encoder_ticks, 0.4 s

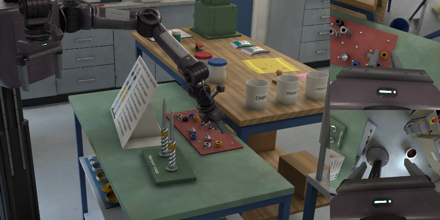R joints -20 142 48 117 -77 49 155, 396 -199 468, 0 0 -100, 0 -100 0, 110. L joints 84 47 -121 62 -55 -18 -3, 582 509 91, 20 46 -87, 92 -39 0, 34. Torso joints 829. Base. Camera 1398 -1026 924, -53 75 -40, 82 58 0
1825,3658,2598,3384,1174,2603,3806,110,3005,2577,674,2749,1426,1846,2012,34,829,0,0,2048

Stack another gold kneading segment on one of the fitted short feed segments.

1825,3658,2598,3384,1174,2603,3806,110,2956,2546,675,2694,1463,1856,2006,34,829,0,0,2048
